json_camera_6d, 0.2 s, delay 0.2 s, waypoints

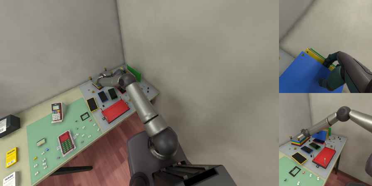R -162 -179 935, 51 6 86, 53 -81 -26, 40, tips 15 19 124, 24 74 125, 7 74 125, -10 40 66, -22 39 60. Base. Camera 1598, 0 -60 -80
{"arm": {"position": [-0.162, -0.179, 0.935], "rotation": [-0.682, -0.583, 0.442, 0.527, -0.811, -0.255], "gripper": 0.040, "thumb": [0.015, 0.019, 0.124], "index": [0.024, 0.074, 0.125], "middle": [0.007, 0.074, 0.125], "ring": [-0.010, 0.040, 0.066], "little": [-0.022, 0.039, 0.060]}, "base": [0.000, 0.000, 0.000]}

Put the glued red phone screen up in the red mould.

{"arm": {"position": [-0.165, -0.173, 0.937], "rotation": [-0.682, -0.581, 0.444, 0.540, -0.809, -0.232], "gripper": 0.039, "thumb": [0.015, 0.019, 0.124], "index": [0.024, 0.074, 0.125], "middle": [0.007, 0.074, 0.125], "ring": [-0.010, 0.040, 0.066], "little": [-0.021, 0.039, 0.060]}, "base": [0.000, 0.000, 0.000]}
